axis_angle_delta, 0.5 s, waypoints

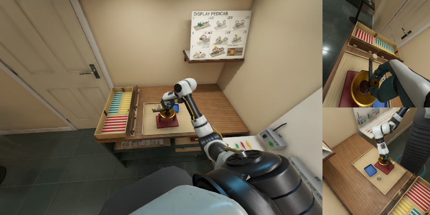R 497 -282 1002, 0 -2 -100, 68 73 -1, 21, tips 16 29 124, 24 64 125, 6 65 125, -10 41 57, -22 41 51. Camera 62 -38 1551, 61 -27 -74, -41 -91 0

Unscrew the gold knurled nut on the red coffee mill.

position: 0.2 0.0 0.1; rotation: 0.08 0.03 1.00 10.5; gripper: 3.1; thumb: 0.0 -0.5 0.0; index: 0.0 0.5 0.0; middle: 0.0 0.4 0.0; ring: 0.1 -0.1 0.1; little: 0.0 -0.1 0.1
